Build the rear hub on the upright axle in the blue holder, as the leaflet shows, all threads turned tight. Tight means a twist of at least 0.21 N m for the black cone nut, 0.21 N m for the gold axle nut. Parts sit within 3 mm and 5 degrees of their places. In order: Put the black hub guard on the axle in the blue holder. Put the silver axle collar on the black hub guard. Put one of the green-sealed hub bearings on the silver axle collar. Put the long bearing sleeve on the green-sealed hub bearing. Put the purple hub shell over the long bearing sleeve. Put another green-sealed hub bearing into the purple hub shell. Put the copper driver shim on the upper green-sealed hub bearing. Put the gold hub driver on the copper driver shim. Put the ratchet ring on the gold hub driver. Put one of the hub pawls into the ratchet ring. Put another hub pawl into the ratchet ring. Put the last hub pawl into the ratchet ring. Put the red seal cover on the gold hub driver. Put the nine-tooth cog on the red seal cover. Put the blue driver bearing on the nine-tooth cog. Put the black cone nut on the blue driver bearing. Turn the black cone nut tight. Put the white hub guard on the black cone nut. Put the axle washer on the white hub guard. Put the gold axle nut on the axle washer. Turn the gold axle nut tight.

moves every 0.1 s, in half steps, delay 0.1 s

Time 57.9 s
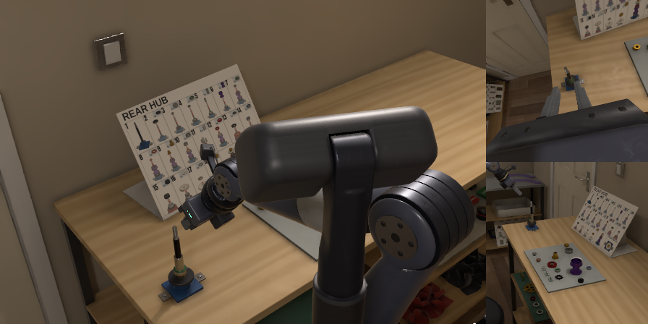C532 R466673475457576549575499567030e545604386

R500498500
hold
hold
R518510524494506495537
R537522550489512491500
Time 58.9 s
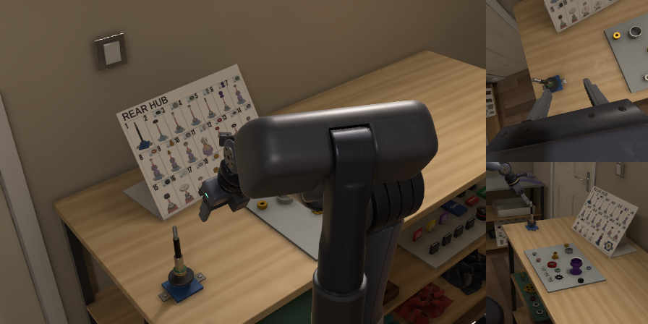C532 R483684497477589539586500551067e529601403

R560536583477522488500
R560536583477522488500
R560536581477522490500
R560536581477522490500
R560536581477522492500
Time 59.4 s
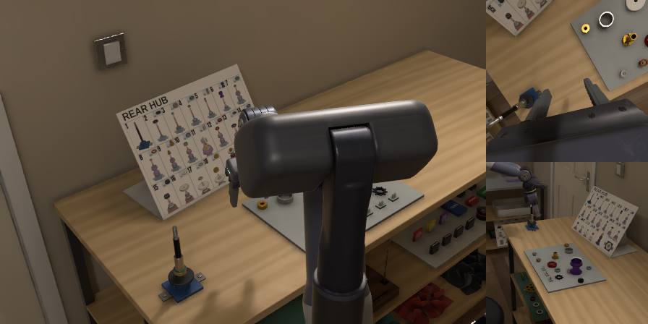C532 R499694519493598520595500532067e522606432

R558534578477520494500
R555532576477520494500
R546528563481516494500
R534520546486512497500
R518508522494508499500
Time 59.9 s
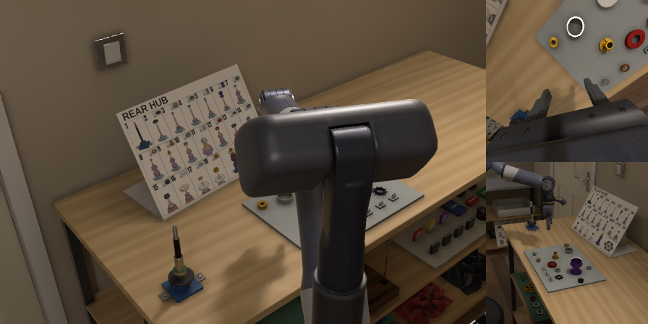C532 R512701537499600502599500517067e523620457

R506502505
hold
R500498498
hold
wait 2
R498498496
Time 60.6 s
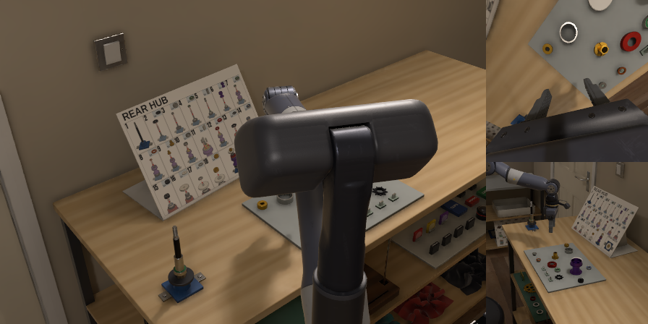C532 R513702539499600500599501515067e523621458

hold
R500498498
hold
hold
B500497500
B500489500
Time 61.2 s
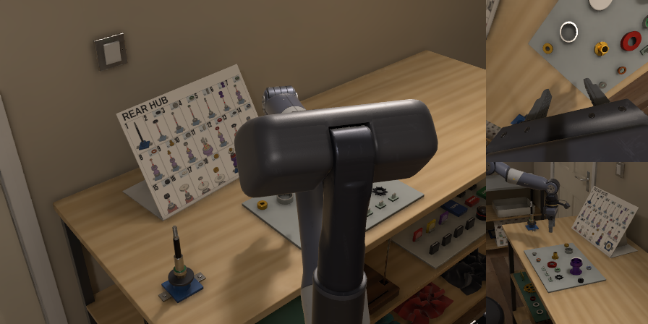C532 R513702539500600500599500515067e523620458

B501476500
B501464500
B501454501
B501447501
B501440500
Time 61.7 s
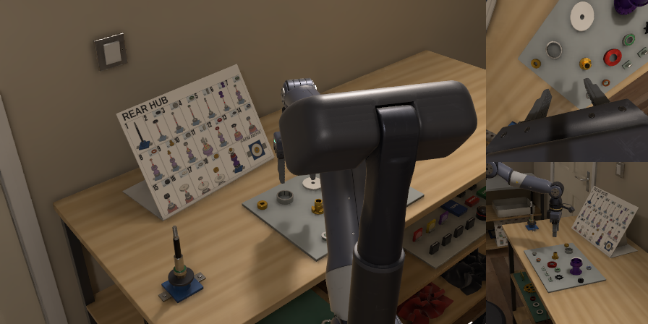C532 R532702553500600500599500515067e539620471

B501437500
B502436501
B502438501
B501443500
B501449500
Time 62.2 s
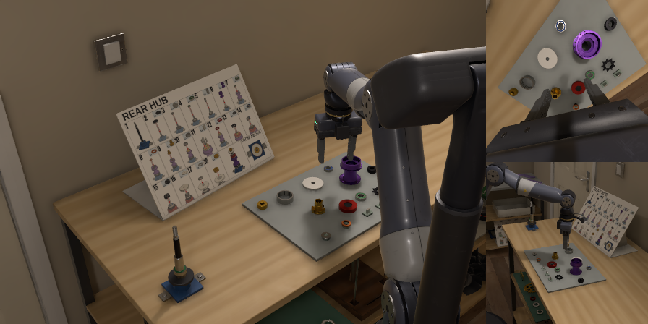C532 R558702574499600500599501515067e566620491

B501457500
R498498498 B501469500
B500481500
B500492500
hold
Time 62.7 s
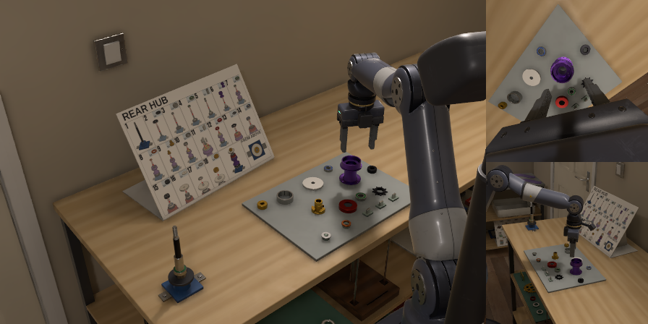C532 R567702581499600500599501515067e578620500

hold
hold
R500500500
R495510508
R490520515
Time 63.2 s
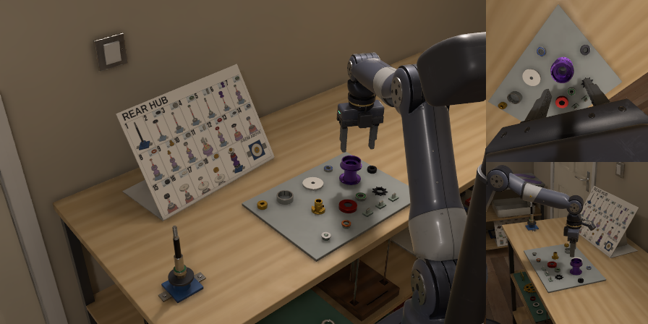C532 R567703582499600500599501515067e577621501

R490524517
R490518515
R495510510
hold
hold
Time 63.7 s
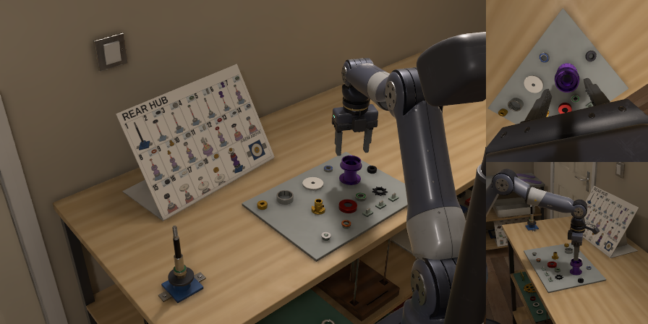C532 R565707585500600500599500515067e576625505

hold
hold
R500516498
R500534498500500498500
R500536498
R500528500
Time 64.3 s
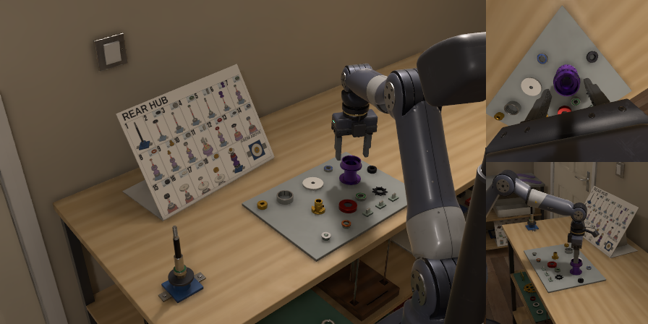C532 R565713585500600500599500515067e576626507

R500520498
R500512498
R500504498
hold
hold
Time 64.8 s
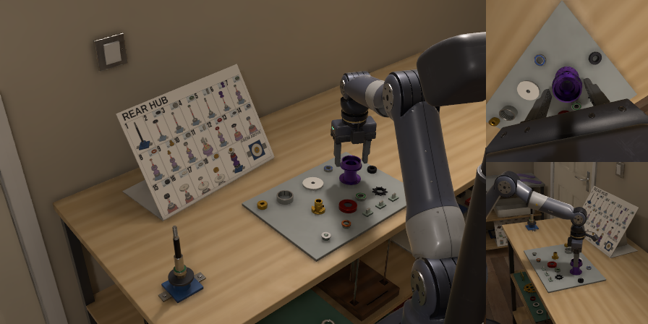C532 R565716585500600500599500515067e575627508

R502498498500500500460
R502498498500500500460
R502498498500500500460
R500498500500500500460
R500498500500500500490
R500498498500500500490
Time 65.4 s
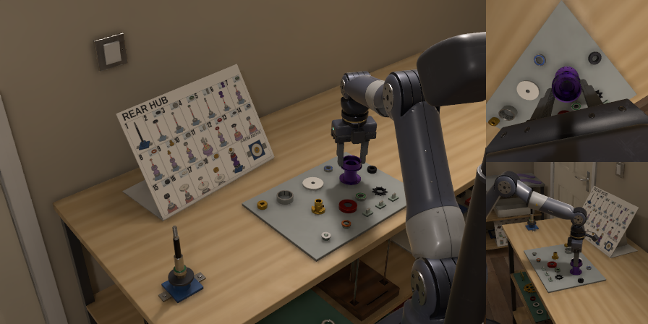C532 R565716585501600500599500515052e575627508

R500498498500500500490
hold
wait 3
R500478498
R498454496
R491428489502498502500
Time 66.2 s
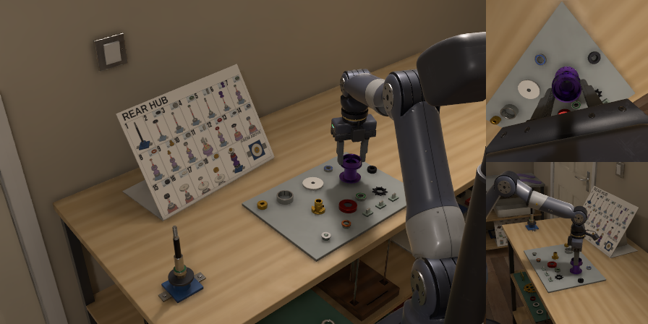C532 R564710585500600500599500515052e575626506

R478420478500494500500
R454440457500486500500
R432472439500480500500
R423488430500478500500
R421492428500476500500
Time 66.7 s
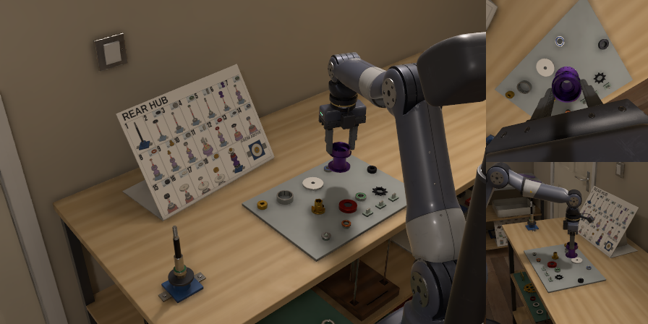C532 R550699573500600501596499528052e571617495

R421494428500476500500
R421494428500478502500
R425494430498478502500
R425492430498478500500
R423490430500478500500
